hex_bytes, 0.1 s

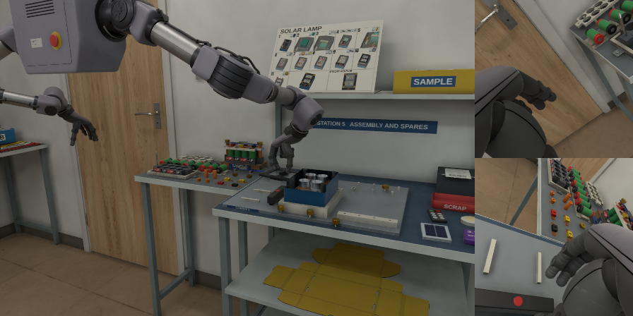R 142 323 1182, 0 100 0, -61 0 79, 41, tips 15 18 124, 23 75 126, 5 75 126, -11 40 66, -27 38 59. L -681 273 1544, 0 100 0, -48 0 -88, 96, tips 15 12 123, 26 -105 124, 5 -106 125, -16 -106 122, -40 -102 103. Base. Camera 451, -1 23 97, 100 3 0

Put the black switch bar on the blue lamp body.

81481783B7FC7FC72391A800800800800800800800800800800800800800800800800800800800800800000800800800800800800800800800800800800800800800800800800
